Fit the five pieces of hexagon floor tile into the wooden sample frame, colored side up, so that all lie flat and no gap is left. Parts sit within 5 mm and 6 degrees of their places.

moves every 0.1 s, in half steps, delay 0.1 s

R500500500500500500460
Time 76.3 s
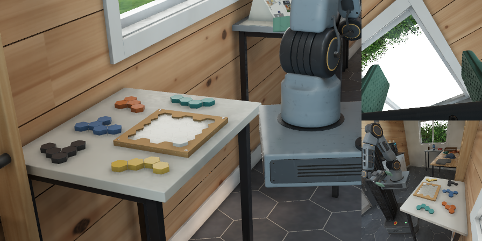C522 R561603660411511545455460421094e580524604

R496500500501496498460
R488500496505492494460
R472500490513482489500
R454500480519472481466
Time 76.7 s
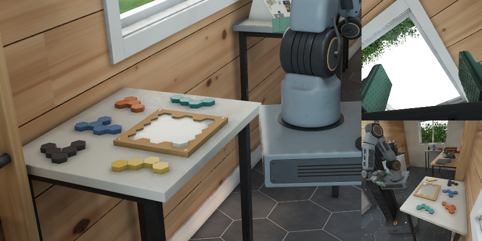C522 R559603659410513542457463418083e579524604

R437500474526462475500
R425502467534454473500
R421502466539450473500
R423500466540448476500
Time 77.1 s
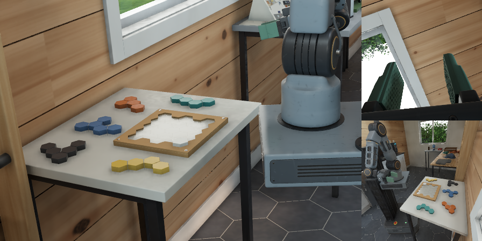C522 R545603653404523518479489403053e574523601

R425500466541448478500
R425500467542446479500
R426500468543446482500
R426500468543446486500
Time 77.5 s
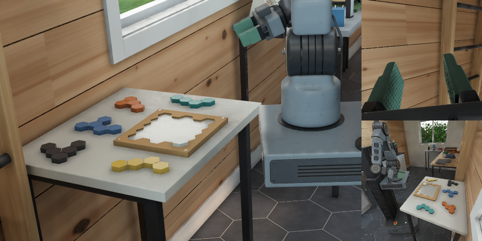C522 R529603647408538490518519404053e569522596

R428500469544446489500
R428498469545446492500
R427498471544446494500
R429498472543444495500
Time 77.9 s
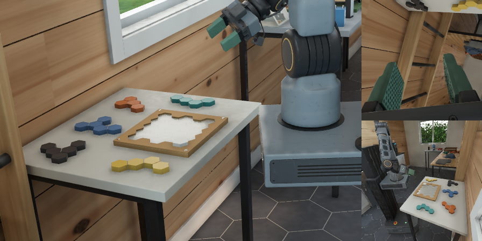C522 R514603640420552470555544429053e566521593

R431500473544444498500
R431500473543444500500
R431498473542444502500
R430498475541442503500
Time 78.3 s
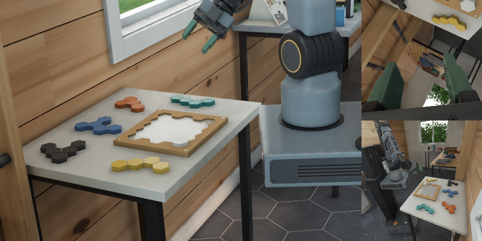C522 R499603634436565459577558473053e563522594

R430498475540442505500
R432498476539442507500
R432498476540442510500
R432498476539442511500
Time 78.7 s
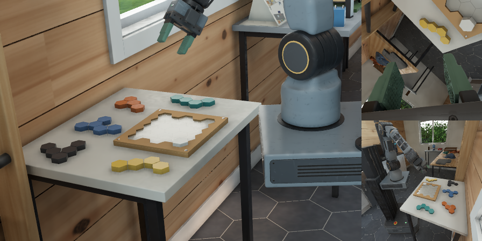C522 R485603629453576456575561525053e558522597

R432498476537440510500
R431496477536442512500
R430496479536442514500
R432496478536442514500
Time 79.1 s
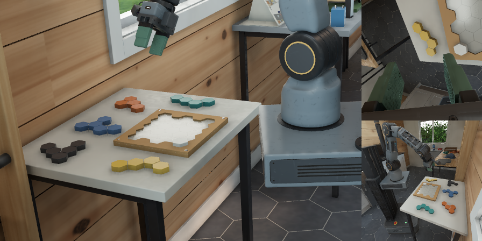C522 R470602625465585460549553569053e550524599

R432496478536440514500
R431496477535440516500
R431496477532440517500
R430496479531440518500
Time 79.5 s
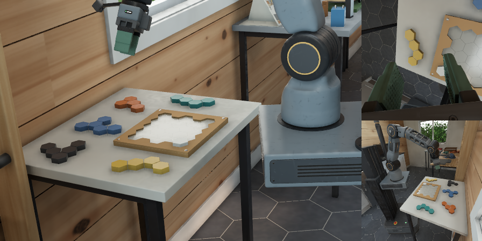C522 R455602621472591469507534594053e541527600

R431494480531442518500
R434494479529446518500
R444496482526454516500
R456496486520462513500
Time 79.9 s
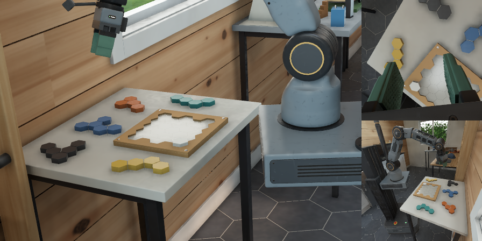C522 R441600616472593477464512593053e532531599

R469496491513474509500
R480498494508484506500
R488500496504492505500
hold
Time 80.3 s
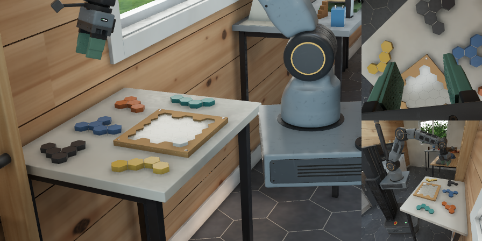C522 R434600615470593481448500585053e527533599

hold
R500500500500500500500
hold
R500502500
R502510501e500512500
R502524501e500526500
R500536500e500538500
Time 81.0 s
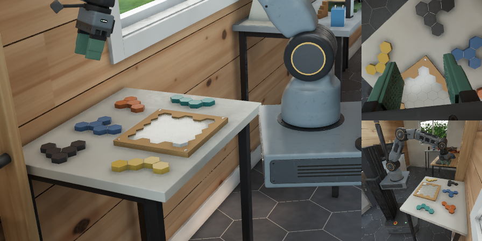C522 R434601615470593481447500585053e527534599

R500544500e499542502
R500552500e497544501
R500552500e497544501
R500546500e499542502
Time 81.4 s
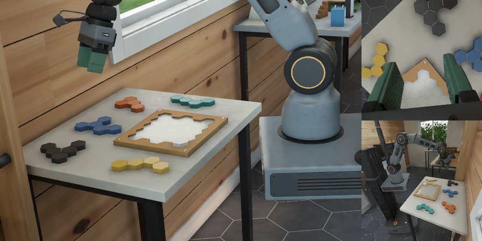C522 R434610615470593481447500585053e527543599

R500542500e500542500
R500542500e500542500
R500538500e500542500
R500540500e500542500
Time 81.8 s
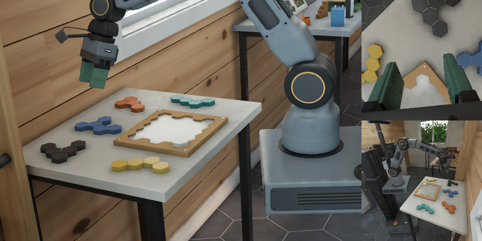C522 R434620615470593481447500585053e527552599

R500542500e500542500
R500544500e500542500
R500542500e500542500
R500538500e500542500
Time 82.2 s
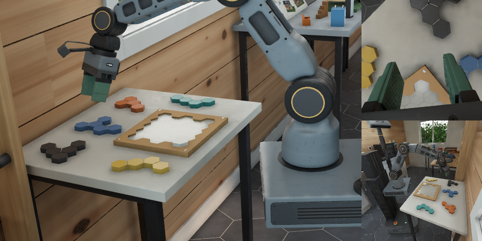C522 R434629615470593481447500585053e527561599

R500540500e500542500
R500542500e500542500
R500542500e500542500
R500540500e500542500
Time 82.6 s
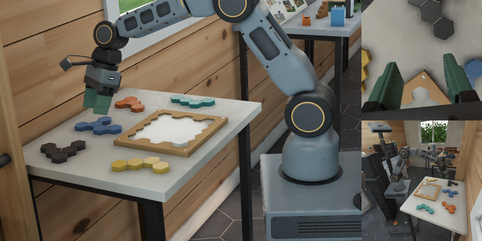C522 R434638615470593481447500585053e527570599

R500534500e502542501
R500524500e503536499
hold
R500502500
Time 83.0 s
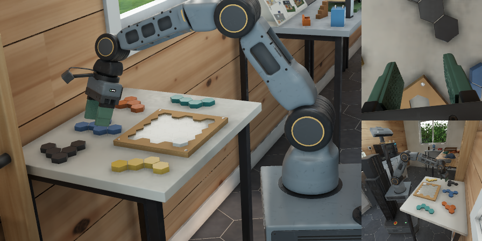C522 R434645615470593481447500585053e527578599

hold
hold
hold
R490504497
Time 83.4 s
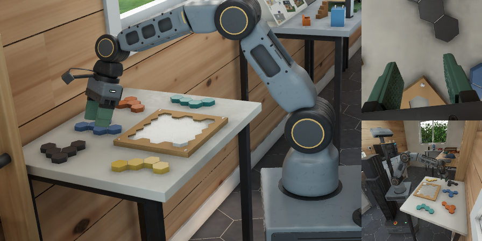C522 R434645615470593481447500585053e527579599

R478506495
R457516491
R445524489500498500500
R441528487
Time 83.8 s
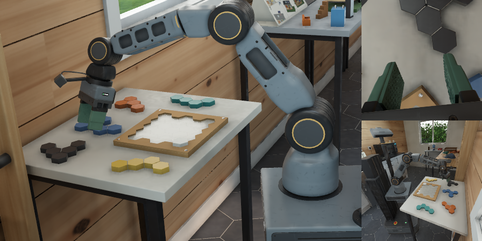C522 R428647613470593481447500585053e523581599

R449524489
R463518492
R478512495
R490504497
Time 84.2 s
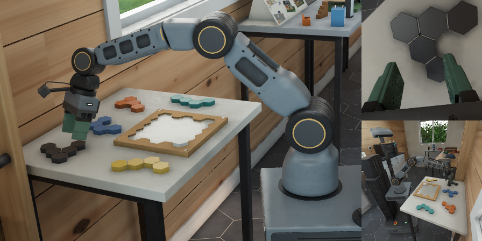C522 R418652612470594481446500584053e514589600

hold
hold
R493504496
R484508492
R476518485
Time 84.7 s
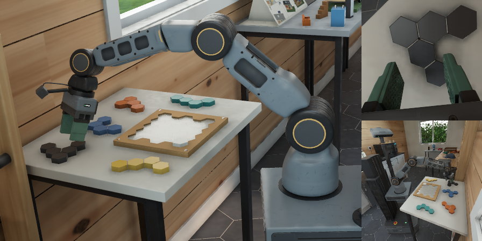C522 R417652611470593481447500585053e512591600

R475526483
R481528488
R493526496
R500518500
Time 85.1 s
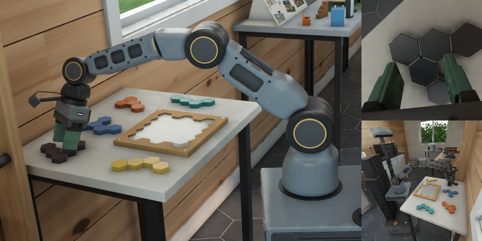C522 R412657608470593481446500584053e508595599

R500514500500502500460
R500508500500502500460
R500506500500500500460
hold
